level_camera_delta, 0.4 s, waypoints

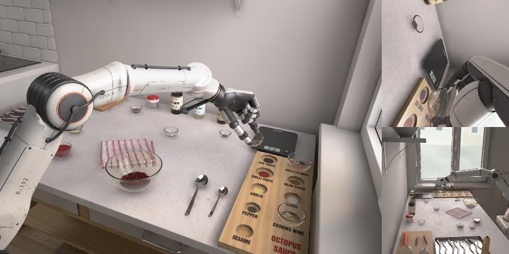R 235 445 881, 62 71 -33, 47 0 88, 44, tips 22 21 177, 21 110 178, 9 63 89, -14 61 79, -31 60 72. Base. Camera 568, 2 44 90, 100 -5 0

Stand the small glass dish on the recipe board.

R562546515501499499485t500513499i501487499m500500500r500500500l501500500 B500500500
